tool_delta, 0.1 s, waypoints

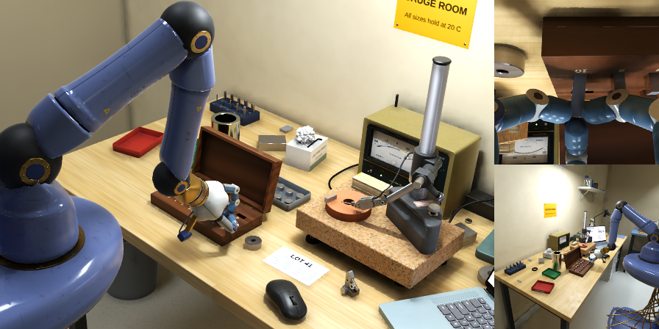R -8 887 1367, 47 69 55, -40 -39 83, 7, tips 0 -13 132, 11 8 132, -7 4 130. Base. Camera 942, 2 48 87, 100 -3 0

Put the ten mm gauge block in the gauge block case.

R501500499502499498493t500503498i497495497m500500500 B500500500
